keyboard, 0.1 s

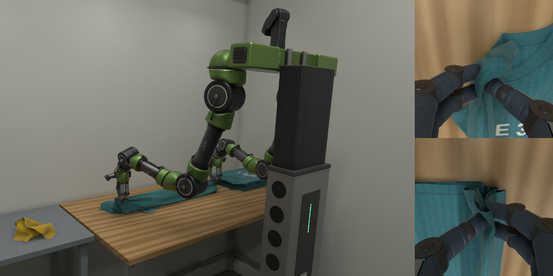R 67 567 1988, -4 100 4, 76 5 -65, 0, tips 0 -4 145, 12 12 146, -12 12 146. L -378 564 1574, -3 100 5, -58 -6 82, 0, tips 0 7 145, 12 -10 147, -12 -10 146. Base. Camera 1449, 1 16 99, 100 -5 0

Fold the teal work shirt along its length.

R> d4 f5 s4 L> d4 f5 s4 x1
